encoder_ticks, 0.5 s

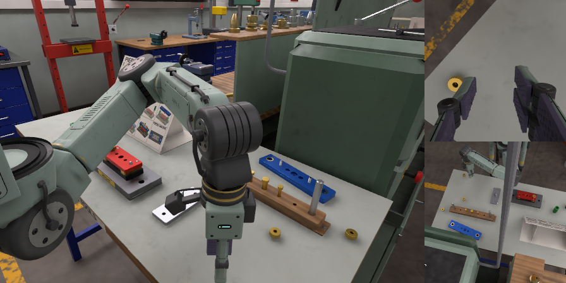R joints -25 110 69 133 -119 -91 -67, 436 -234 93, 0 1 -100, 72 70 1, 42. Torso joints 611. Base. Camera 198 -429 485, 65 60 -47, 68 -73 2
1768,3299,2829,3559,695,1007,1289,42,611,0,0,2048

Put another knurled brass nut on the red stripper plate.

1929,3265,2903,3516,769,1019,1019,42,611,0,0,2048
